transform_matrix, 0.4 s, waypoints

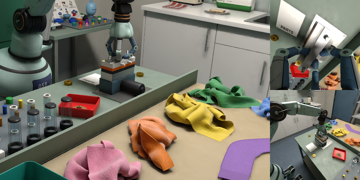R 527 -166 129, 1 0 -100, 98 -19 1, 28, tips 0 -25 132, 17 12 132, -18 11 132. Base. Camera 1167 -1484 570, -37 86 -36, 91 42 6
matrix: 0.187 0.982 0.005 0.527 0.982 -0.187 -0.004 -0.166 -0.003 0.006 -1.000 0.129; gripper: 0.028; thumb: 0.000 -0.025 0.132; index: 0.017 0.012 0.132; middle: -0.018 0.011 0.132
base: 0.000 0.000 0.000

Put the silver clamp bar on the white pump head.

matrix: 0.187 0.982 0.005 0.527 0.982 -0.187 -0.004 -0.166 -0.003 0.005 -1.000 0.137; gripper: 0.049; thumb: 0.000 -0.035 0.134; index: 0.028 0.017 0.133; middle: -0.028 0.017 0.133
